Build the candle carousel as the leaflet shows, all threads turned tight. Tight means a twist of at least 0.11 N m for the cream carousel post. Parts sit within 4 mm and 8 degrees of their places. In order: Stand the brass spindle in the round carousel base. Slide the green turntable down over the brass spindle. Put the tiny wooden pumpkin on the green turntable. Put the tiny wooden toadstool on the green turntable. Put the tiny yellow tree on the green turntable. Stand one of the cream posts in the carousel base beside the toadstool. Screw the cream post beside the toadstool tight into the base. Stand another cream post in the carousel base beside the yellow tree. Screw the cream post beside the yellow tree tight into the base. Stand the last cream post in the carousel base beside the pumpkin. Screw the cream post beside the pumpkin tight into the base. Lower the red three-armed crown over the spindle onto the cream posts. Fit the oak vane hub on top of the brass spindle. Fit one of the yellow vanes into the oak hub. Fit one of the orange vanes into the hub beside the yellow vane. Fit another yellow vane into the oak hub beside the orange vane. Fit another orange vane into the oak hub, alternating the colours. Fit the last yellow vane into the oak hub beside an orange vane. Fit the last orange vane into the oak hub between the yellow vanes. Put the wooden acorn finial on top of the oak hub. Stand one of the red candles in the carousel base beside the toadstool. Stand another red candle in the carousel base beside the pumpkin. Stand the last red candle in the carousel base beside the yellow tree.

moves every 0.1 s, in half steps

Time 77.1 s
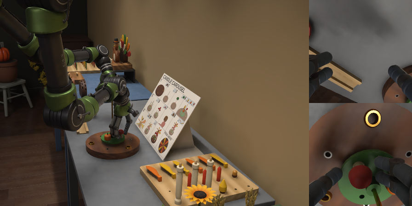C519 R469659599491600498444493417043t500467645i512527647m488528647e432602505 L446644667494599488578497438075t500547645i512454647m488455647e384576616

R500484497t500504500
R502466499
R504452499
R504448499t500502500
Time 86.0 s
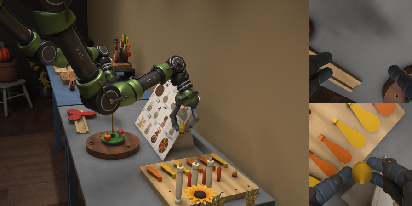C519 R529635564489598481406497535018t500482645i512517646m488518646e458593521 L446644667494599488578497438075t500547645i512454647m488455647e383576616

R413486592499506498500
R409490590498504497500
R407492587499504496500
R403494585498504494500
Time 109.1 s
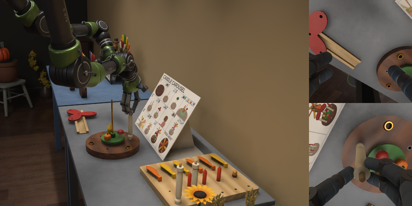C519 R479635607498600499445498416012t500484645i512514646m488514647e436570513 L446614667494599488578497438075t500547645i512454647m488455647e383546616

R499498498500512497500t500506498i500495499m500494498
R499498498502528496500t500501500i500499500m500498500
R500498497502550496500t500499500i500501500m500501500
R500498497500570497500
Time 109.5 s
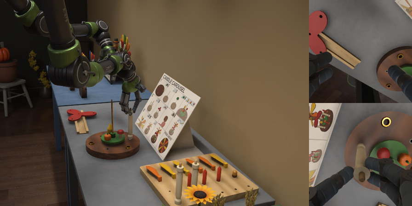C519 R479635607499600500429500429015t500483645i512514647m488515647e436570513 L446614667494599488578497438075t500547645i512454647m488455647e383546616

R502498499499594498500
R502498499500612500500
R502498499502622499500t500501500
R500498497500624497500i500499500m500497500
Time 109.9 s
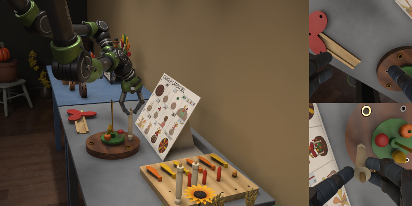C519 R479635607499600500401499490016t500483645i512515647m488517647e436568521 L446614667494599488578497438075t500547645i512454647m488455647e383546616

R499498496499624498500m500497499
R499496496500624500500m500496499
R499498496500626500500
R499498496498624501500t500498499i500501499m500498498
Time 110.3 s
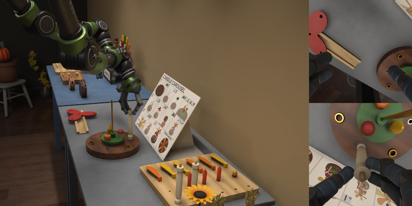C519 R479635606500600501422500562015t500483645i512515647m488516647e440562534 L445614667494599488578497438075t500547645i512454647m488455647e383546616

R498498497498612501500
R498498497498588501500t500496500i500503499m500501499
R498498497498530501500t500498500i500503499m500503499
R498498497498466501500i500503499m500504500
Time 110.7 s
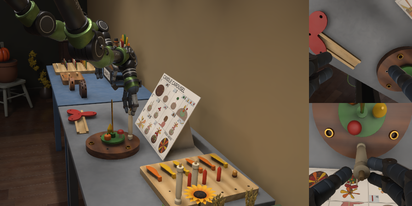C519 R479635606501600500453500588020t500480645i512518646m488517646e444555543 L446614667494599488578497438075t500547645i512454647m488455647e383546616

R499498496501414502500i500503500m500504500
R499498496501386502500t500499500i500502501m500503501
R501496494500372500500t500499501
R500498497499368498500
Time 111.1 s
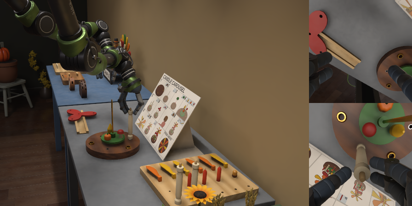C519 R479635606499600500407499538024t500479645i512521646m488520646e439562533 L445614667494599488578497438075t500547645i512454647m488455647e383546616

R503498500500368497500
R503498500502370499500
R501498502502370499500
R500498500502372499500t500501500
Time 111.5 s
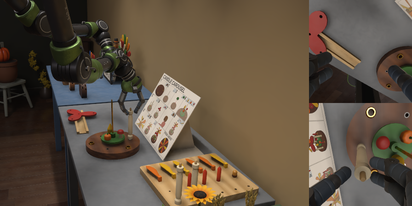C519 R479635607499600499409499458024t500479646i512521646m488520646e436568519 L446614667494599488578497438075t500547645i512454647m488455647e383546616

R500500500502384499500t500505498i500497499m500497499
R499500498502408499500t500504500i500497500m500497500
R499500498502468499500t500501500i500498500m500498500
R499500496502532499500t500508497i500494498m500494498
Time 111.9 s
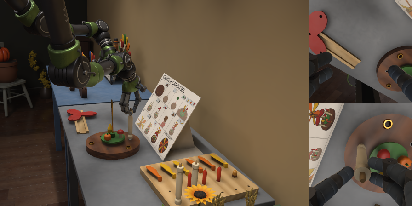C519 R479635607500600500435500424019t500482645i512518646m488518646e436570513 L446614667494599488578497438075t500547645i512454647m488455647e383546616

R500498497501586502500t500501500i500498500m500498500
R502496499500614500500t500506498i500496499m500496499
R502496496500628500500t500513495i500492497m500491497
R502496496500632497500t500519491i500487495m500485494
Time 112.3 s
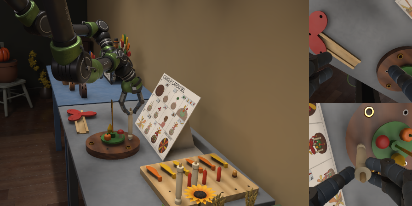C519 R479635607499600500402499483012t500486644i512515645m488516646e436568520 L446614667494599488578497438075t500547645i512454647m488455647e383546616

R499496496500632497500t500516493i500489496m500487495
R499496496499632498500t500514494
R497496495499632498500t500513495m500488496
R497496495500628500500t500510496i500493497m500491497
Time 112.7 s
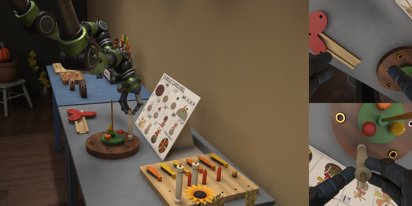C519 R479635606500600501420500560012t500486644i512514645m488516646e439562533 L446614667494599488578497438075t500547645i512454647m488455647e383546616

R498496497500616500500t500503499i500498499m500497499
R499498498498592501500t500500499i500501500m500501500
R499498498498532501500t500498500i500502500m500502500
R500498500498468501500i500502500m500502500
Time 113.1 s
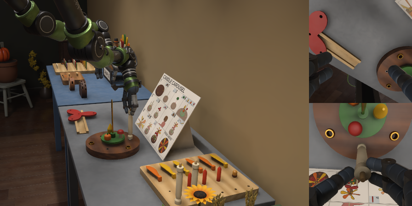C519 R479635606500600500453500588016t500484644i512516645m488517646e444555543 L446614667494599488578497438075t500547645i512454647m488455647e383546616

R499498498501414502500t500499500m500502500
R500496497500386500500i500501500m500501500
R502496496500374500500
R502496499502370499500
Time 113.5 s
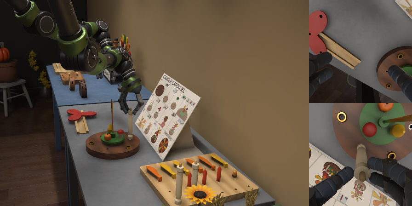C519 R479635606499600500408499538018t500483644i512517645m488518646e439562533 L445614667494599488578497438075t500547645i512454647m488455647e383546616

R502498499502368499500
R500500500502368499500
R501500502502368499500
R501498502502372499500t500498501i500502501m500501501
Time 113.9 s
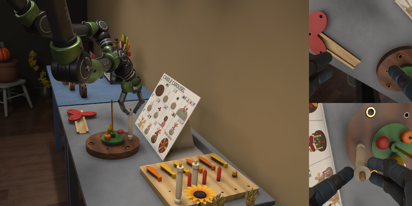C519 R479635607499600499409499458018t500483644i512518645m488518646e436568520 L446614667494599488578497438075t500547645i512454647m488455647e383546616

R500498500502384499500t500501500i500500501m500499500
R499498498503408498500t500506498i500496499m500495498
R500500497503468498500t500501501i500498501m500497500
R499500496502532499500t500504499i500496499m500496499
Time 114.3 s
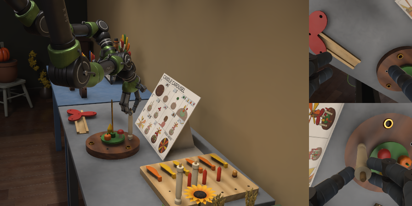C519 R479635607500600500435500424016t500484645i512517646m488517646e436570513 L446614667494599488578497438075t500547645i512454647m488455647e383546616

R499500496500586500500t500513495i500490497m500490497
R500498497500614500500t500522489i500483493m500483493
R502498496500628500500t500519491i500487495m500487495
R502496496499632498500t500517493
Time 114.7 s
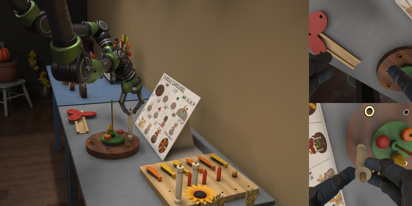C519 R479635607499600500402499482011t500486644i512514645m488515645e436568520 L446614667494599488578497438075t500547645i512454647m488455647e383546616

R499496496499632498500t500515494i500489496m500488496
R499496496499632498500t500514494i500490496m500489496
R498496494499632498500t500513495i500491497m500490497
R497498495497630500500t500509497i500493498m500492498
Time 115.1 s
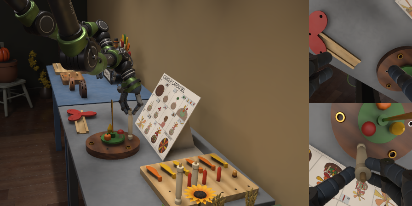C519 R479635606500600501420499559012t500486644i512514646m488515646e439562533 L446614667494599488578497438075t500547645i512454647m488455647e383546616

R498498497497618500500t500503499i500498499m500497499
R497498500498600501500t500499500i500501500m500501500
R499498498498564501500
hold
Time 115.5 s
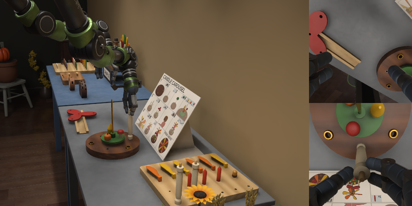C519 R479635606501600500462500593015t500483644i512516646m488516646e445555543 L446614667494599488578497438075t500547645i512454647m488455647e383546616

Rt500502499
Ri500499500
hold
R498498497500496500500t500500499i500501500m500502500
R499498498500470500500i500502500
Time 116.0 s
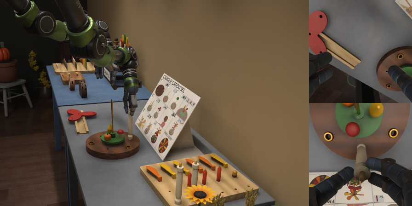C519 R479635606500600500463500593016t500483644i512516646m488516646e445554544 L446614667494599488578497438075t500547645i512454647m488455647e383546616

R499498496500438500500t500499500
R499496496500406500500
R499496496500384500500
R500496497500374500500
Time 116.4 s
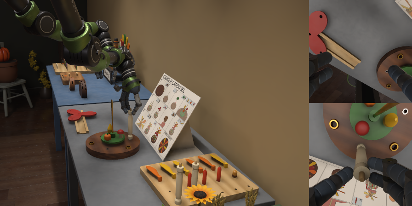C519 R479635606500600500423500564019t500482644i512518646m488518646e441560536 L446614667494599488578497438075t500547645i512454647m488455647e383546616

R503498498500370500500
R502498499502368499500
R502498499502368499500
R500498500502368499500t500499500i500501500m500501500
